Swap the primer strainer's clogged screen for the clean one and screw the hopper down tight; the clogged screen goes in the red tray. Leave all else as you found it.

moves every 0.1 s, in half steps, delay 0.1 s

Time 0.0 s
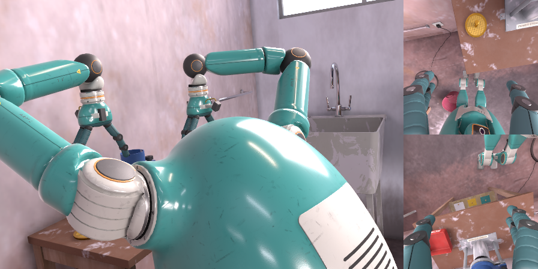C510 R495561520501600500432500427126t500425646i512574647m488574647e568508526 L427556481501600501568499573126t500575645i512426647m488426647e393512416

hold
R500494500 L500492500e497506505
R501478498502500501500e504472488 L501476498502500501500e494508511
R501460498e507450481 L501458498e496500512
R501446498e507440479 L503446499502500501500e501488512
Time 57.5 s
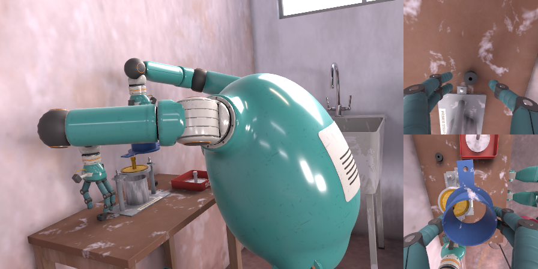C510 R440558563501600500586499449078t500449645i512544647m488544647e495515613 L402607533500600500414500550065t500542645i512459646m488459647e411531461

R445530522
R476546510
R493542504t500524498i500480497m500479497
R500526500
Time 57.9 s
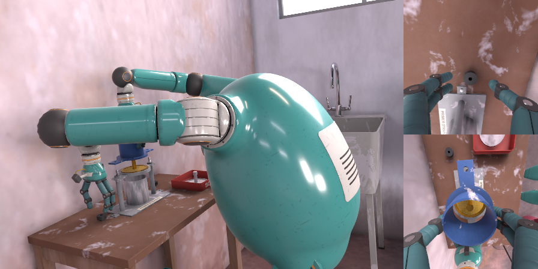C510 R430565567501600500586499449078t500449645i512544647m488544647e491519609 L402607533500600500414500550065t500542645i512459646m488459647e411531461

R501514497
R500506500
R500502500
hold
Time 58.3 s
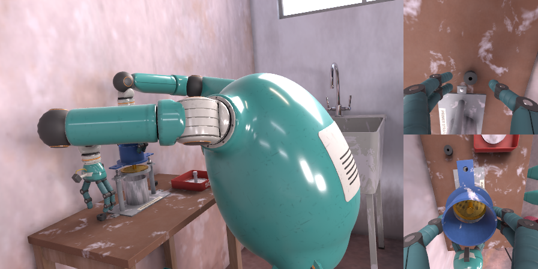C510 R430568567500600500586500449078t500449645i512544647m488544647e491521610 L402607533500600500414500550065t500542645i512459646m488459647e411531461

hold
R502500499
R503502498499500498500
R504504500
R502504499
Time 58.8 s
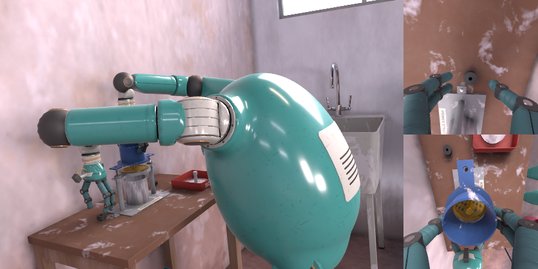C510 R430569567501600500586499449078t500449645i512544647m488544647e491522610 L402607533500600500414500550065t500542645i512459646m488459647e411531461

R500506500
R500508500
R500508500
R500506500t500523499i500481498m500480498
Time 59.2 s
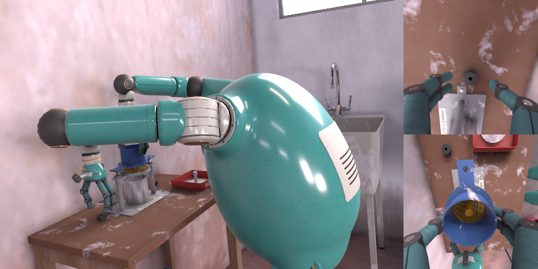C510 R430570567501600500586499449078t500449645i512544647m488544647e491523610 L402607533500600500414500550065t500542645i512459646m488459647e411531461

R500504500
hold
Rt500525498i500480498
hold
R500500500
R500506500
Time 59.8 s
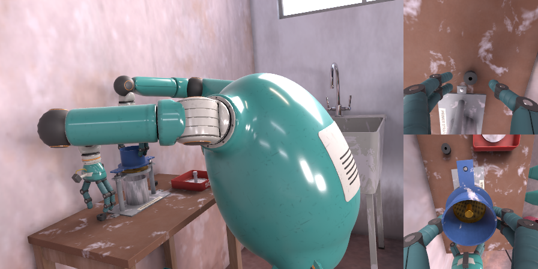C510 R430572567501600500586499449078t500449645i512543647m488544647e491523610 L402607533500600500414500550065t500542645i512459646m488459647e411531461

R500512500
R500514500
R500512500
R500510500
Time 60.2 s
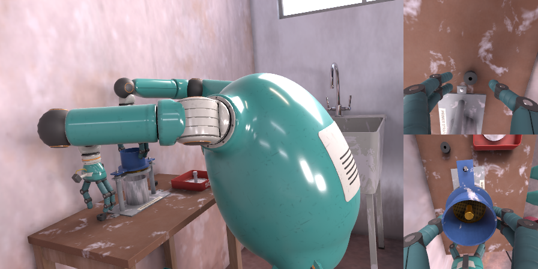C510 R430574567501600500586499449078t500449645i512543647m488544647e491525611 L402607533500600500414500550065t500542645i512459646m488459647e411531461

R500506500
hold
hold
Rt500512500i500490499m500490499
R500502500500500500500t500499500i500500501m500499500
